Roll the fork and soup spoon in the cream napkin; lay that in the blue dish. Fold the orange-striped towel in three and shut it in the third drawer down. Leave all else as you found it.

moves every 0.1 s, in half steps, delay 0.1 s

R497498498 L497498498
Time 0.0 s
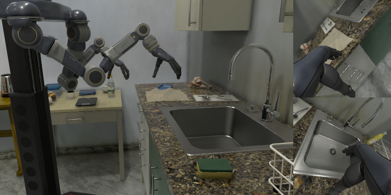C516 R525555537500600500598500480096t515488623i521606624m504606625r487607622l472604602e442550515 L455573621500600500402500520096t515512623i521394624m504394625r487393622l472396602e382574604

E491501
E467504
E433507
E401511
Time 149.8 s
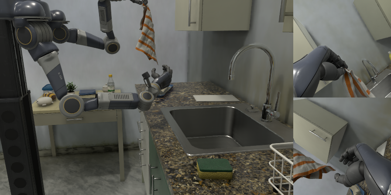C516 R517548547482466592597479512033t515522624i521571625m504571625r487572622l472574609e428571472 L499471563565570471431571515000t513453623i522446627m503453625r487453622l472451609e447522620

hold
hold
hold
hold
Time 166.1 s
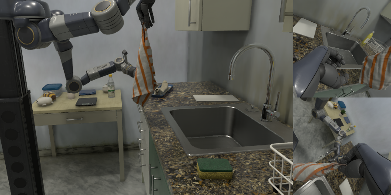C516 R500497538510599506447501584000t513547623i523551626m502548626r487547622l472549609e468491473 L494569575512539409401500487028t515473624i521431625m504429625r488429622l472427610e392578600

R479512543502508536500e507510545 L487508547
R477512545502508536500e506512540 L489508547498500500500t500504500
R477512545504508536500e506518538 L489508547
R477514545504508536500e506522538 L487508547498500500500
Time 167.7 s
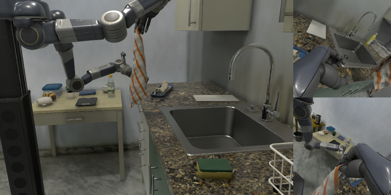C516 R491502555464593510462476589000t513547623i523550626m502548626r487547622l472549609e470498486 L491573594512537408401500487032t515477624i521430626m504430626r488429622l472427610e393577604

hold
hold
hold
hold
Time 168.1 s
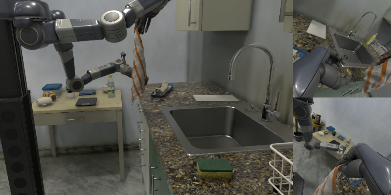C516 R491502555464593510462476589000t513547623i523550626m502548626r487547622l472549609e470498486 L491573594512537408401500487032t515477624i521430626m504430626r488429622l472427610e393577604

hold
hold
hold
hold
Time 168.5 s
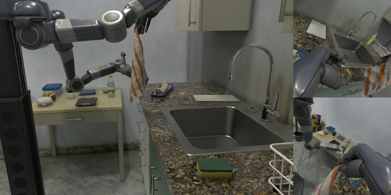C516 R491502555464593510462476589000t513547623i523550626m502548626r487547622l472549609e470498486 L491573594512537408401500487032t515477624i521430626m504430626r488429622l472427610e393577603

hold
hold
hold
hold
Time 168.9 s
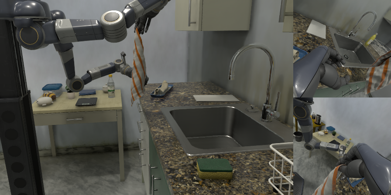C516 R491502555464593510462476589000t513547623i523550626m502548626r487547622l472549609e470498486 L491573594512537408401500487032t515477624i521430626m504430626r488429622l472427610e393577603

hold
hold
hold
hold
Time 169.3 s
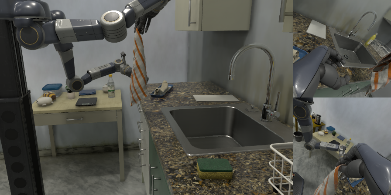C516 R491502555464593510462476589000t513547623i523550626m502548626r487547622l472549609e470498486 L491573594512537408401500487032t515477624i521430626m504430626r488429622l472427610e393577603

hold
hold
hold
hold
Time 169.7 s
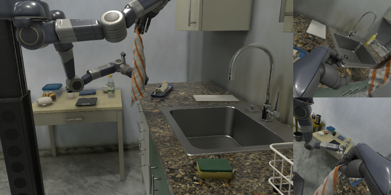C516 R491502555464593510462476589000t513547623i523550626m502548626r487547622l472549609e470498486 L491573594512537408401500487032t515477624i521430626m504430626r488429622l472427610e393577603

hold
hold
hold
hold
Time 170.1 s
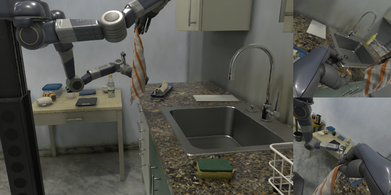C516 R491502555464593510462476589000t513547623i523550626m502548626r487547622l472549609e470498486 L491573594512537408401500487032t515477624i521430626m504430626r488429622l472427610e393577603

hold
hold
hold
hold
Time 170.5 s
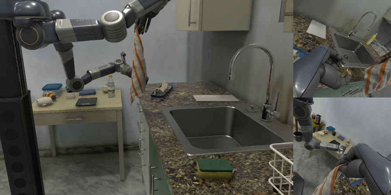C516 R491502555464593510462476589000t513547623i523550626m502548626r487547622l472549609e470498486 L491573594512537408401500487032t515477624i521430626m504430626r488429622l472427610e393577603

hold
hold
hold
hold
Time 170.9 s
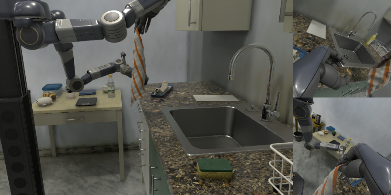C516 R491502555464593510462476589000t513547623i523550626m502548626r487547622l472549609e470498486 L491573594512537408401500487032t515477624i521430626m504430626r488429622l472427610e393577603

hold
hold
L503504484492506500500i500501499m500501499r500502500l500501500
L510510471484514499500t500495499i500504499m500502499
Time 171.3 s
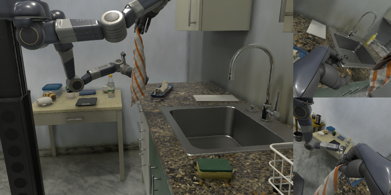C516 R491502555464593510462476589000t513547623i523550626m502548626r487547622l472549609e470498486 L491573593512537408401500487032t515477624i521430626m504430626r488429622l472427610e393577604

L514514465482516497500t500499500i500501500m500501500
L514514467482516497500t500498500i500501500
L512512467482516499500t500494500i500503500m500502500
L510510467484514499500t500501501i500499501m500499500
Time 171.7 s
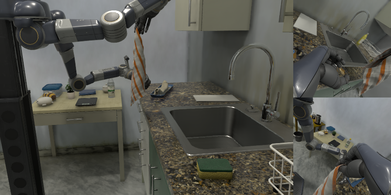C516 R491502555464593510462476589000t513547623i523550626m502548626r487547622l472549609e470498486 L494576586500523403400500500028t515474624i521432625m504431625r488431622l472428610e398576606

L505506478490508499500m500499500
Li500498500m500499500
hold
hold
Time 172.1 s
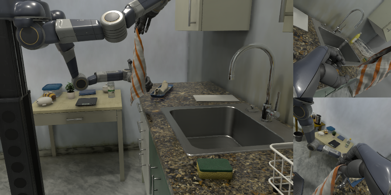C516 R491502555464593510462476589000t513547623i523550626m502548626r487547622l472549609e470498486 L495577582495517402400500505030t515475625i521431626m504431625r488431622l472428610e399576606

hold
hold
hold
hold
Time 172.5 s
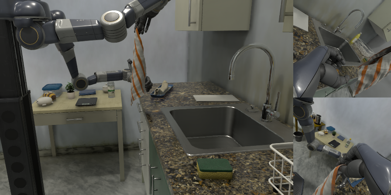C516 R491502555464593510462476589000t513547623i523550626m502548626r487547622l472549609e470498486 L495577583495517402400500505030t515475625i521431625m504431625r488431622l472428610e399576606

hold
hold
hold
hold
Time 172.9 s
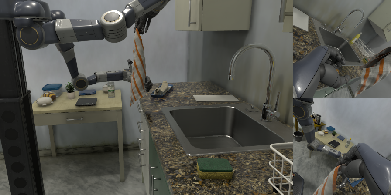C516 R491502555464593510462476589000t513547623i523550626m502548626r487547622l472549609e470498486 L495577583495517402400500505030t515475625i521431625m504431625r488431622l472428610e399576606

hold
hold
hold
hold
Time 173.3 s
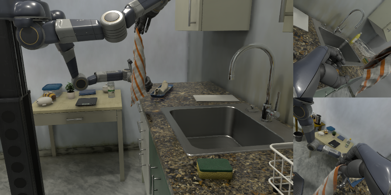C516 R491502555464593510462476589000t513547623i523550626m502548626r487547622l472549609e470498486 L495577583495517402400500505030t515475625i521431625m504431625r488431622l472428610e399576606

hold
hold
hold
hold
